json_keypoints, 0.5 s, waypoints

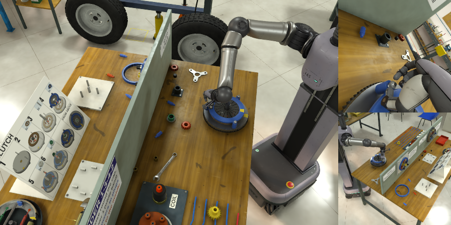R 472 -253 75, -1 -5 -100, -23 -97 5, 11, tips 14 23 91, 14 57 92, 5 36 62, -8 33 55. Base. Camera 1164 490 1244, -34 -53 -78, -84 54 0
{"arm": {"points": [472.7, -247.4, 194.9, 475.4, -237.9, 74.3, 468.2, -268.3, 75.8], "thumb": [14.2, 22.7, 90.5], "index": [14.2, 56.8, 92.0], "middle": [5.1, 36.3, 62.3], "ring": [-8.3, 33.5, 55.3]}, "base": [0.0, 0.0, 0.000]}

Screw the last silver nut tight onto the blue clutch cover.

{"arm": {"points": [469.9, -250.8, 195.6, 461.5, -245.5, 75.0, 488.0, -261.9, 76.5], "thumb": [13.8, 22.2, 90.4], "index": [14.1, 56.6, 91.9], "middle": [5.1, 36.4, 62.4], "ring": [-8.3, 33.5, 55.4]}, "base": [-0.1, 0.1, 0.000]}
